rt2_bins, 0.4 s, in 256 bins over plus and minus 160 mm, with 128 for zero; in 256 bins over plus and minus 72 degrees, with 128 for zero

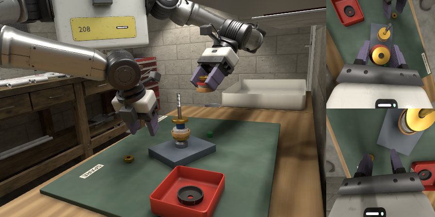R 354 28 111, -29 29 -91, 71 71 0, 46. L 362 205 207, 13 -69 -71, -98 -19 0, 50. Base. Camera 920 -123 306, -91 33 -25, 36 93 -8

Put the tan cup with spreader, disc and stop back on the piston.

0 114 104 101 109 107 164 130 126 75 138 129 128 125 135 128 128 128
